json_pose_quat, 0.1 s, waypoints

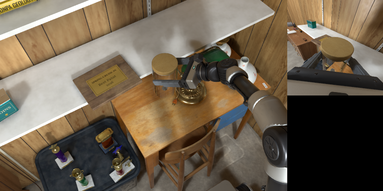R 656 -13 535, 72 54 -43, 60 -80 0, 99. Camera 64 342 1426, 50 -22 -84, -49 -87 -6
{"arm": {"position": [0.656, -0.013, 0.535], "rotation": [0.169, -0.802, -0.270, -0.505], "gripper": 0.099}}

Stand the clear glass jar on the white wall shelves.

{"arm": {"position": [0.709, -0.028, 0.574], "rotation": [0.148, -0.811, -0.234, -0.516], "gripper": 0.089}}
